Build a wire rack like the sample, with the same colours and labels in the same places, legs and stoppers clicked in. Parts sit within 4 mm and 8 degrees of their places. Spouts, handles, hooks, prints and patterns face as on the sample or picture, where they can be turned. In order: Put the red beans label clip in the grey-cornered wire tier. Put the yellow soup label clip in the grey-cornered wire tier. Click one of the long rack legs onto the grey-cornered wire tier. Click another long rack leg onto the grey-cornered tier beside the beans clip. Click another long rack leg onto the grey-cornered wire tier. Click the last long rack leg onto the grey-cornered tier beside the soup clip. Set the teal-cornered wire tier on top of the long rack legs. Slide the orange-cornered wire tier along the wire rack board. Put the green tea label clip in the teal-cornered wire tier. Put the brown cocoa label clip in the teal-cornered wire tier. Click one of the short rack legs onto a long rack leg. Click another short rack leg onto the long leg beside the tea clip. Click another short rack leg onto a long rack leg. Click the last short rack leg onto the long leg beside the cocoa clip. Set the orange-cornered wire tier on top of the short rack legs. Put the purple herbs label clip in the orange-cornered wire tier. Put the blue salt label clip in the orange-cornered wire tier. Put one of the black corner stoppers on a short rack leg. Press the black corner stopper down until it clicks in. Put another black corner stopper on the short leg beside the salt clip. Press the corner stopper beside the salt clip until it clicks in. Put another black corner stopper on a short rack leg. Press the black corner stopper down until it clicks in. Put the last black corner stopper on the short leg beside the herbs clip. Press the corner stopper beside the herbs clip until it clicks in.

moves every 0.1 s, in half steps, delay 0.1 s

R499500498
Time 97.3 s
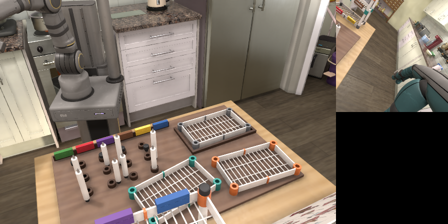C535 R365600410500600500504500400081t513490603i518589604m503590605e388554509

R499506498
R499520498e500518500
R500538500e500536500
R500554500e500552500
R500560500e500556500
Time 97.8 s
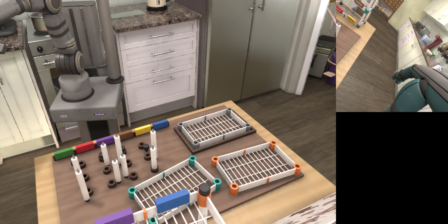C535 R365604410500600500504500400081t513490603i518589604m503590605e388559510

R499558498e500556500
R499544498e500554500
R499526498
hold
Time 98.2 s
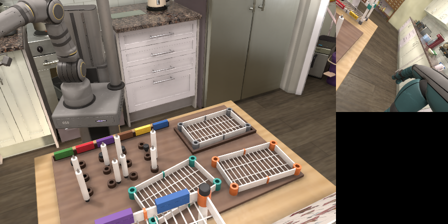C535 R365612410500600500504500400081t513490603i518589604m503590605e388565509

hold
hold
B500501502
R500500500 B500508511
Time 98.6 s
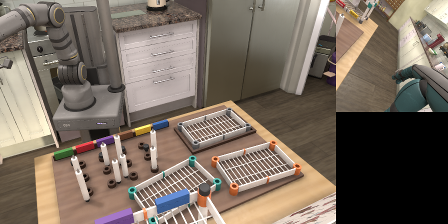C535 R365613410500600500504500400081t513490603i518589604m503590605e388568509

B500520527
B500534545
B500544559
B500551569
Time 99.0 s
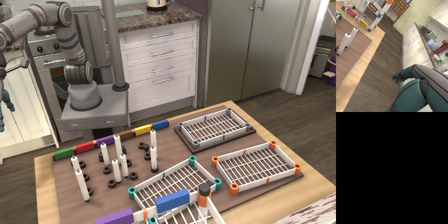C535 R389613409500600500515500401081t513490603i518589604m503590605e402568510

B499555574
B499555574
B499551568
B500543558
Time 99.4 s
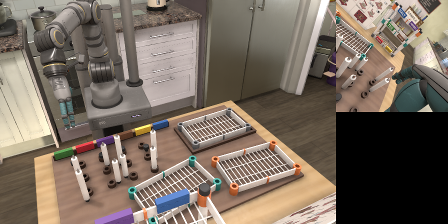C535 R431613412500600500532500405081t513490603i518589604m503590605e422568513

B500533545
B500520528
hold
hold
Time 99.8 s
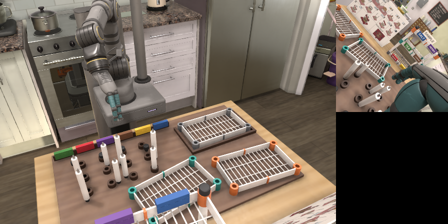C535 R456613418500600500543500409081t513490603i518589604m503590605e439568519

hold
hold
hold
hold
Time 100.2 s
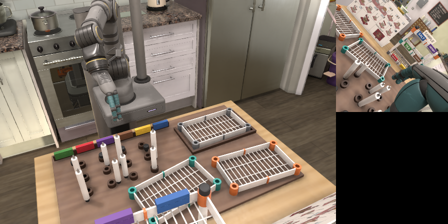C535 R455613418500600500542500409081t513490603i518589604m503590605e439568519

R499500498
hold
hold
hold
hold
Ri501500500m501500500
Ri502500500
Rm502500500
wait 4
R488512503t500504501i500493501m500496500
R473524505t500509501i500487501m500490500
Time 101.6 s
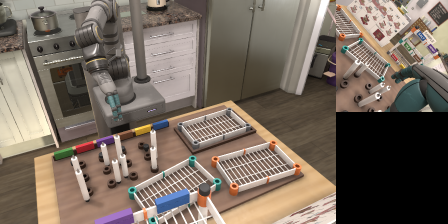C535 R455613418500600500542500409081t513490603i520589604m505590605e439568519

R448544512t500511501i500486501m500488500
R429560514t500513500i500489500m500488500
R415572518500502500500t500511500i500489500m500488500
R407580521t500511500i500489500m500488500
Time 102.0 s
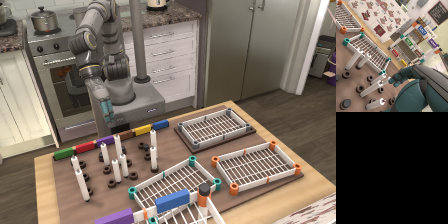C535 R445622420500600500542500409055t513505605i520571606m505574605e437567520

R402584521500504500500t500512500i500491500m500488500
R404588520t500506500m500495500
R413590520t500503500m500495500
R424590518t500503500
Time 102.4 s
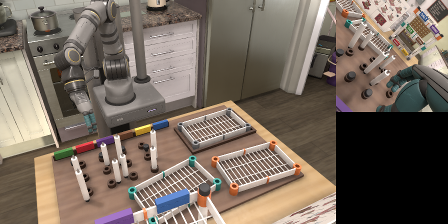C535 R430636423500600500541500409036t513514605i520562606m505564605e436568519

R444578512t500505499i500496499m500497499
R464562506t500501500i500499500m500499500
R482538502t500501500
hold
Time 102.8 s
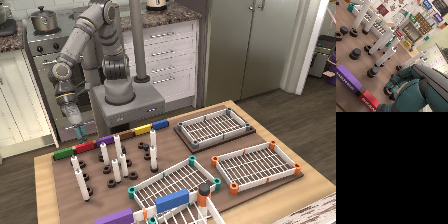C535 R423646425500600500541500409031t513517604i520560605m505562605e435568515

R498506501500502500500i500501500
hold
hold
hold
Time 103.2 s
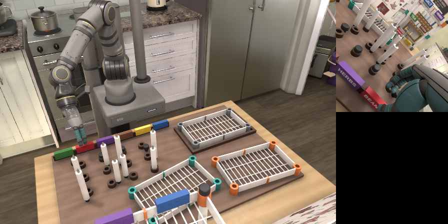C535 R422648425500600500540500408032t513517604i520562605m505562605e435569514

R504516500t500505500i500495500m500495500
R506530498
R507544500t500505500i500495500m500495500
R504544500t500504500i500494500m500495500
R502534499t500504500i500494500m500495500
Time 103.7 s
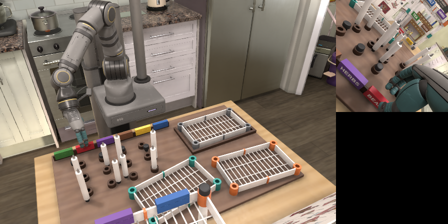C535 R423652425500600500540500408022t513522605i520556606m505557605e436569512

Rt500504500i500494500m500495500
R499508498t500504500i500494500m500495500
R499504498t500504500i500494500m500495500
Rt500505500i500494500m500494500
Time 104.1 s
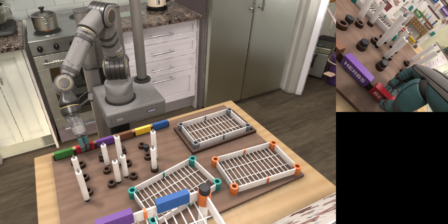C535 R423656425500600500540500408011t513526605i520549606m505550606e436569510

Rt499500500i500499500m500494500
Rt500504499i499497499m500498499
Rt501510497i499495498m500498498
Rt501515495i499493497m499496497
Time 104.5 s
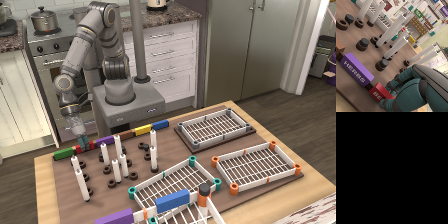C535 R423656425500600500540500408009t513526605i520548606m506547606e436569510

hold
R500490500i498492497m499494497
R500472500
R507452500
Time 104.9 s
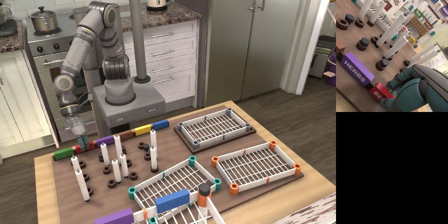C535 R423656425500600500540500408007t513528604i520547606m505548605e436570510

R518438505
R544436513
R573442525
R602454535
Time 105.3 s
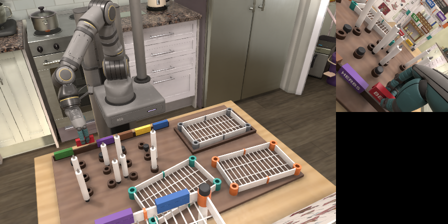C535 R427646427500600500540500408007t513527604i520547606m505548605e436568519

R621464542
R629472544
R632476544
R635482545
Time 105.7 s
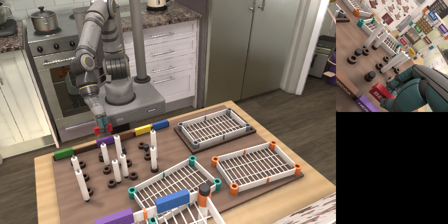C535 R446640433500600500540500408007t513527604i520547606m505548605e435567531

R635484545
R635488545
R635488545
R634492548
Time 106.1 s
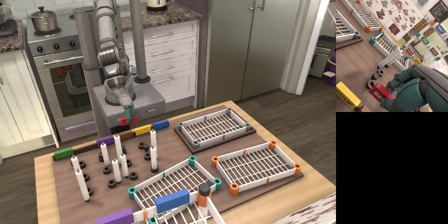C535 R465638440499600500540500408007t513527604i520547606m505548605e435567536

R636492547
R635494545
R635496545
R635500545
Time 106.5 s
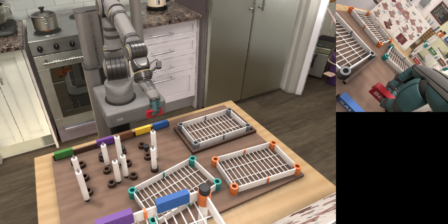C535 R489637449499600500540500408007t513527604i520547606m505548605e439567536

R633504546
R635508545
R635512545
R635516545
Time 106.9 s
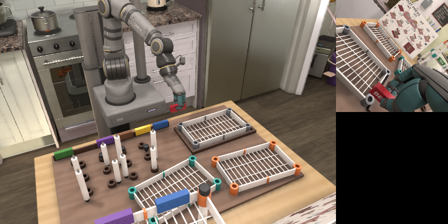C535 R511637457499600500540500408007t513528604i520547606m505548605e443567529

R633522546
R629530544
R623538541
R601546533
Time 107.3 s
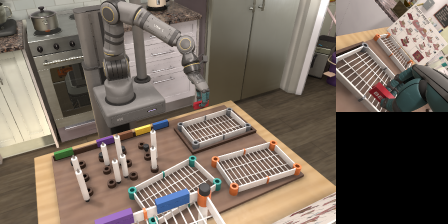C535 R532641465499600500540500408007t513528604i520547606m505548605e451570513

R569550523
R536542513
R515526505
hold
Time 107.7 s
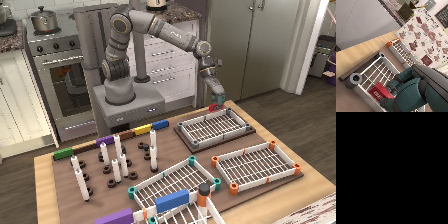C535 R543649469500600500540500408007t513528604i520547606m505548605e458574506

hold
hold
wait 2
R496498498
hold
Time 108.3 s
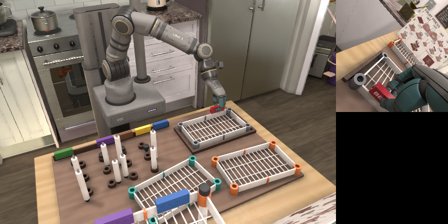C535 R544649469500600500540500408007t513528604i520547606m505548605e459575506

hold
R498498497
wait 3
R497500499
R496502500501500497500
R493506504501500494500
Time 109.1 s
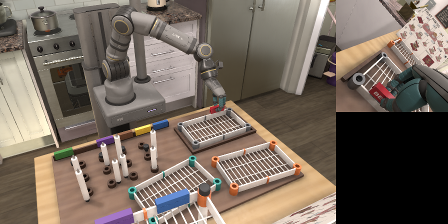C535 R544649469500600500540500408007t513528604i520547606m505548605e458574506

R495508503
R496512500501500494500
R497514499501500497500
R497516499
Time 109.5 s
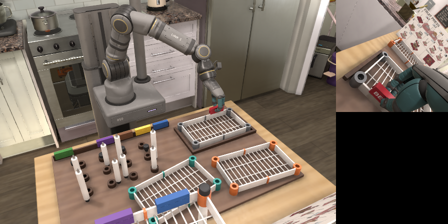C535 R543651469503600500540499408007t513528604i520547606m505548605e458574507

R497514499
R499514498
R499514498
R499516498
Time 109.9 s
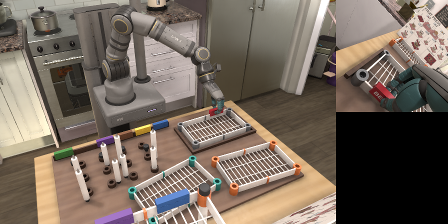C535 R543653469503600500540499408007t513528604i520547606m505548605e458574507

R498516501
R497516499
hold
R499500498
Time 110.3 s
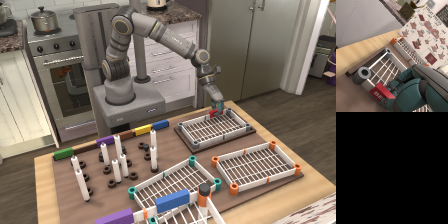C535 R543655469503600500540499408007t513528604i520547606m505547605e459575506

hold
hold
hold
hold
hold
